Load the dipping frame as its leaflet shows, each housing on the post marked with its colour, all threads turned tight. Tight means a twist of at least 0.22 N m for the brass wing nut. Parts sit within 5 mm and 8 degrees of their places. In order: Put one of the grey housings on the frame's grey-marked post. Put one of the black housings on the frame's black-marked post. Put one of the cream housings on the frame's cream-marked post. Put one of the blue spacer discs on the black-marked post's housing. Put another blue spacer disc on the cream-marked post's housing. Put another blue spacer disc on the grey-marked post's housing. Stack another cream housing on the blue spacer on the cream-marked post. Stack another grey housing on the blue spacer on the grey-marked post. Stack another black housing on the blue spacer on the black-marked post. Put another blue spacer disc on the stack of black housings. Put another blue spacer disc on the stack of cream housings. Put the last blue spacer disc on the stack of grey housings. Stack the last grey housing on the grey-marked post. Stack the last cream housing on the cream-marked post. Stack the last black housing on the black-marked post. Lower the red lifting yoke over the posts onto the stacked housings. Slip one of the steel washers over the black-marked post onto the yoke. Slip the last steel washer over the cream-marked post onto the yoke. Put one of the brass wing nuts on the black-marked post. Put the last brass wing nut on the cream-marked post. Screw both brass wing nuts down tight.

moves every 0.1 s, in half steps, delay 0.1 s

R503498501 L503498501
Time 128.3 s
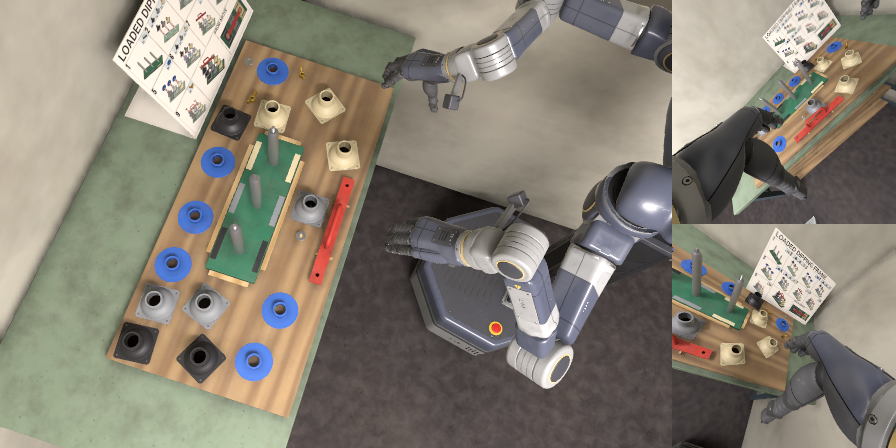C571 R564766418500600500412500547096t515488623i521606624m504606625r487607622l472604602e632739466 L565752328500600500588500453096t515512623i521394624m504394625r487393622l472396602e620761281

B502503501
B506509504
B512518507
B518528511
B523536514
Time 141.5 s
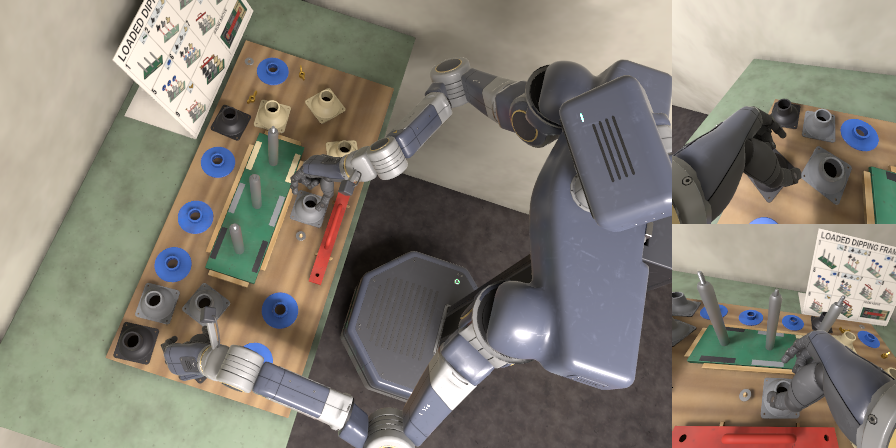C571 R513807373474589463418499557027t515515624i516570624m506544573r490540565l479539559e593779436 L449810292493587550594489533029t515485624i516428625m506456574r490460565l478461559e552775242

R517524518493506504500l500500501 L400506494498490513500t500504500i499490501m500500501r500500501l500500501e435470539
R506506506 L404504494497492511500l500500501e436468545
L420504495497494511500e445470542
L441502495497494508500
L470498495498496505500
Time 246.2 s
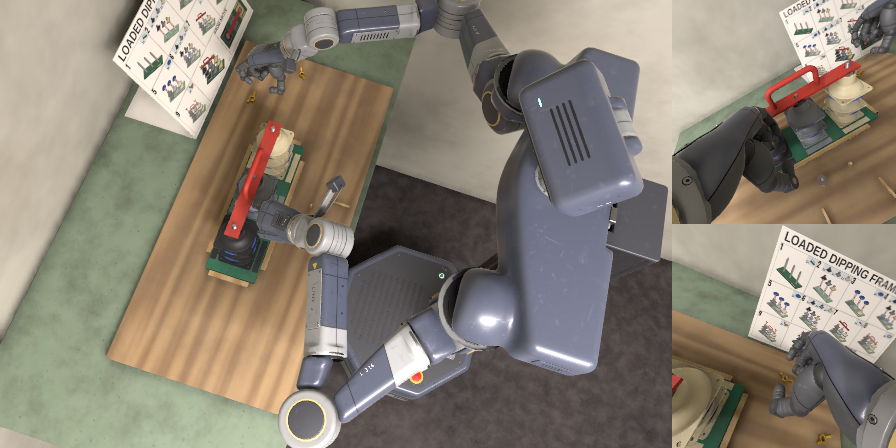C571 R482800438492596474407502536025t516518607i516575608m506543575r490540566l479539559e588750462 L500790353508597523593501463025t516480606i516423609m506456574r490460566l479461560e513741252

R480552578517506493500t500501500i500498500m500501500 L538588512483508507500t500495498i502510494m501500497r500500497l500500497e485540549
R480552578517506493500t500502499i500496499m500500499r500500499 L527592508483506507500t500501500i500500499m500500501r500500501l501500500e489538551
R482550577518506495500t500499500i500501500m500500501r500499500 L518592504481506508500r500500501e492536549
R482550577518506495500i500501500 L510578502485506506500i499496502l500500502e497532538
R481548576516506496500 L504558500489504506500e499522528
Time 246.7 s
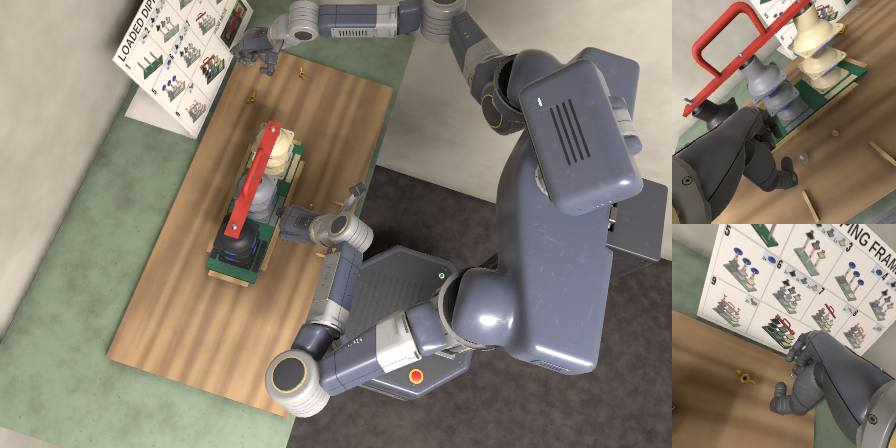C571 R475817464497600491409502542021t516521606i517572607m506543574r490540566l479539559e578752458 L509818355502600504590500457022t516478606i517427607m506456574r490460566l479461559e509753268

R484540560514506497500 L502530499495502503500
R489528544511504499500m500500499r500501500 L502508499498502501500
R496514522506502499500
R500502504
hold
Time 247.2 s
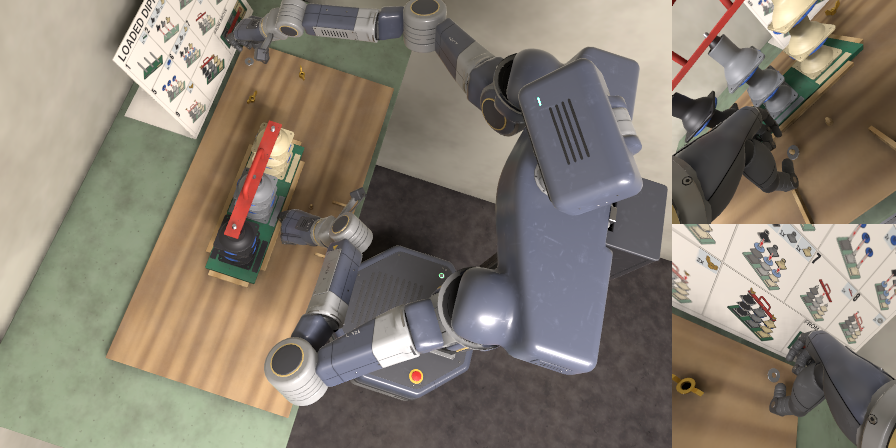C571 R472825477500600499411501545023t516520606i517573607m506543574r490540566l479539559e571754454 L509824356500600500589500455023t516479606i516427607m506456575r490460566l478461560e509754270

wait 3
R501498497 L501500497
hold
R501498497 L501500497
R501498497
hold
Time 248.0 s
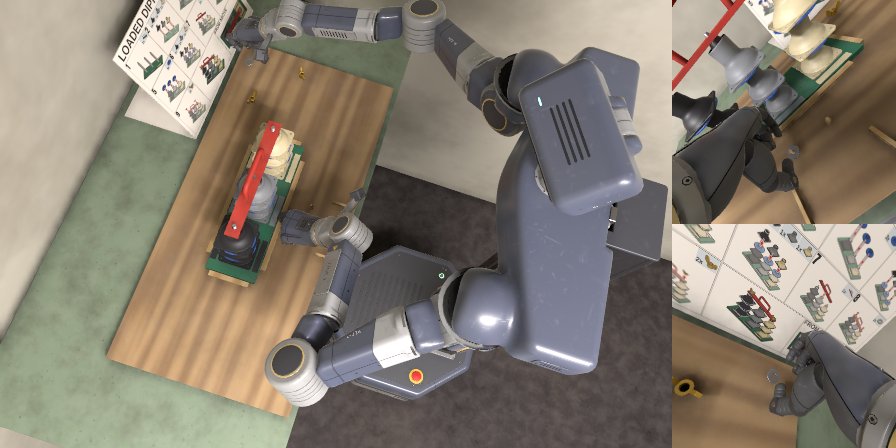C571 R472825477500600500411500545023t516520606i517573607m506543574r490540566l479539559e571754453 L509824355500600500589500455023t516479606i516427607m506456575r490460566l478461560e509754270

hold
R504518498t501505500i501495500 L504520498t501495500i501505500
R505536497 L504538498
R505534497 L501534497i501505500
R502520499t500502500i500495500 L501520497t500498500i500505500
Rt500502500i500495500 L501510497i500505500
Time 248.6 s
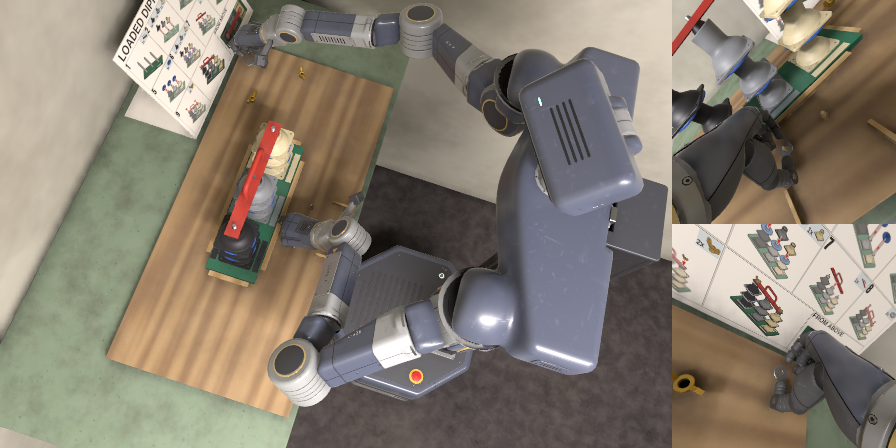C571 R472832477500600500411500545016t517525606i518568607m506543574r490540566l479539559e569757451 L509830355500600500589500455016t517475606i518432608m506456575r490460566l478461560e511758270

Rt500502500 Lt500498500i500505500
Rt500503500i500496501 Lt500497500i500505500
Rt500503500i500496501 Lt500496500i500505500
Rt500504500i500496500 Lt500498500i500501500
Rt501504500i501495500 Lt500499499i500502498m500500499l501500499
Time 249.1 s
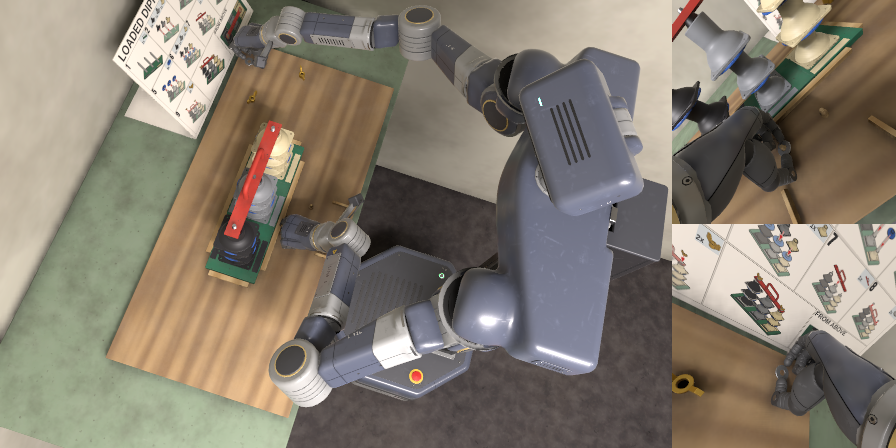C571 R472832477500600500411500545009t517528606i518562608m506543574r490540566l479539559e569757451 L509831355500600500589500455010t517472607i518437608m506456574r490460566l478461560e511758270

Rt500501499i500498499 Lt501498498i501504497m500500497r500500497l501500497
Rt501503498i501496498m500500497r500500497l500500498 L502498499i501504498
R503494496 L502490499t501497499i501504499m500500497r500500497
R503484496t501504498i501495498m500500497r500500497l501500497 L502482499t500497499m500500497r500500497l500500498
R504478498t500504498m500500497r500500497 L502478499i500504499m500500497l500500498e492486502
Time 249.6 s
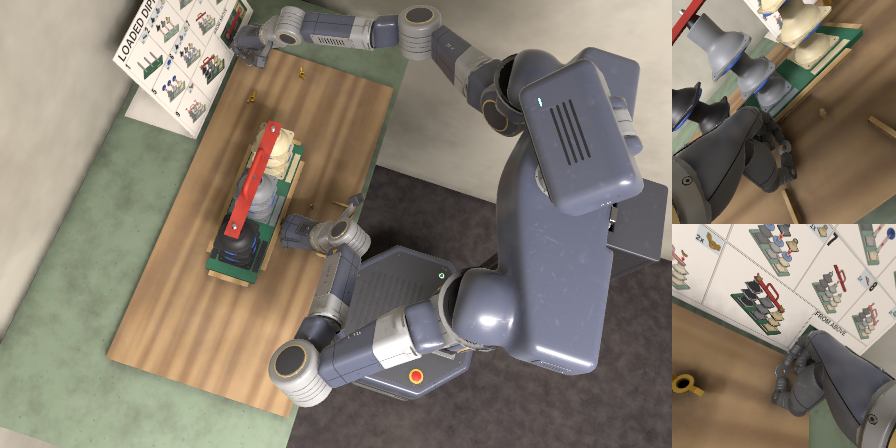C571 R472831477500600500411500545008t518529607i518562608m506543571r490540563l479539558e570757452 L509830355500600500589500455008t518470606i518438607m506456571r490460563l479461557e510757270

R503476496m500500497r500500497l501501498 L501472497m500500497r500500497l500500498e492482502
R504468491m500500497r500500497l500500498 L501450497m500500497l500499498e491474496
R507456483 L496424497e487462493
R512442462m500500497r500501498l500500498e518470522 L488408495m500500497r500499498l500499498e485450490
R517430441e522464525 L479400491e489442483
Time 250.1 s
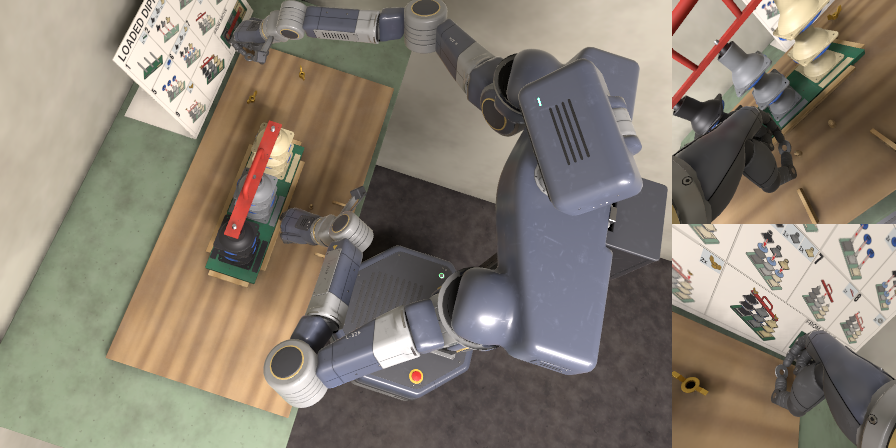C571 R473823474500600500411500545008t518530607i518562608m507543567r490540560l479539554e574752456 L508815355500600500589500455008t518470607i518438608m506456566r490460559l479460554e507748269

R521428428e522468520 L467400488e492438477
R522432421m500501499r499501498l500501499e516472517 L456404485m500499499r499499499e500438470
R521436419e508472511 L443412482e505442466
R520438417e502474508 L432424479e512452467
R521438416e496474505 L417446476e514466466
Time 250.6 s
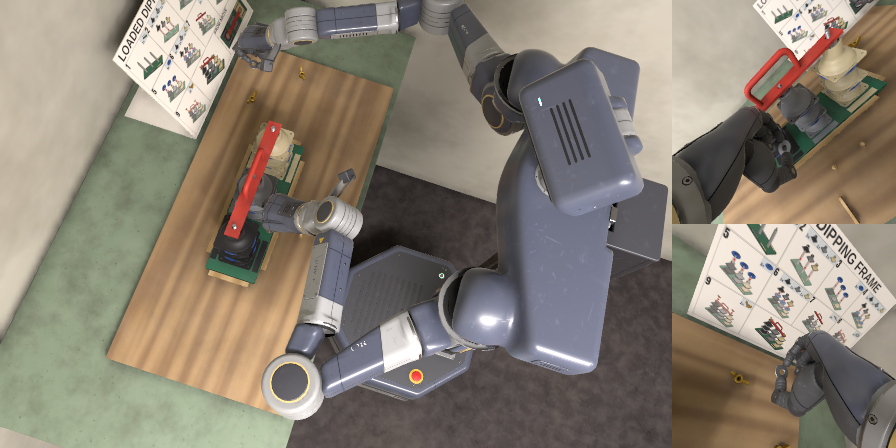C571 R478804454499600500411499545008t518530607i518562608m507544565r490542557l478541552e579743461 L496789352500600500589500455008t518470607i518438608m506455564r490459558l478459552e508732260

R522438418e490472503 L408466472e516480471
R521440416e484472499 L414484473e514492479
R522444414e477474494 L430496478e507500487
R525450410e473478492 L461502487
R525460406e467480488
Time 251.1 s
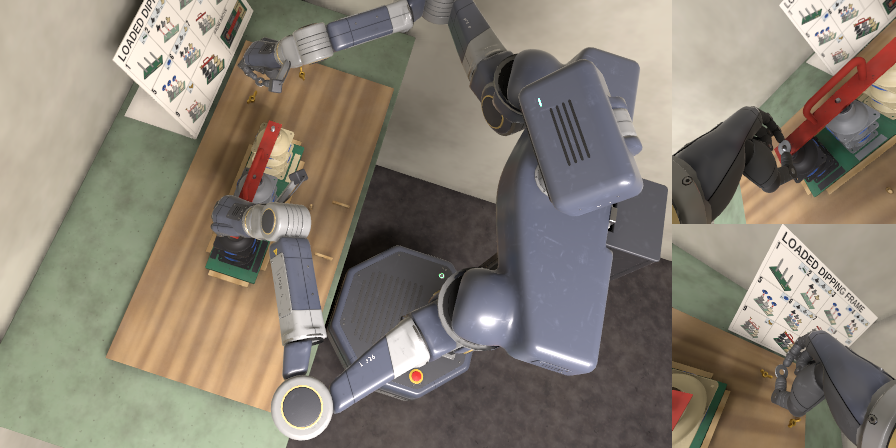C571 R483789434500600500411499545009t518530607i518562608m507544565r490542557l478541552e577737461 L475783346500600500589500455008t518470607i518438608m506455564r490459557l478459552e510729255

R526470403e458488481
R527480405e453494475
R523492415e455494474
R518500432
R512500462
